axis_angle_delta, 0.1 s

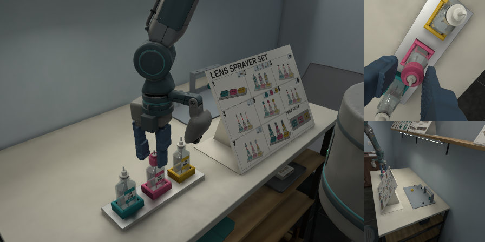R 444 336 112, 0 1 -100, -96 -27 0, 37. Base. Camera 2 714 532, 61 -63 -48, -72 -70 -1

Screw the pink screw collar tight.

position: 0.3 -0.2 0.1; rotation: -0.05 -0.01 1.00 10.0; gripper: 1.8
base: 0.0 0.0 0.0
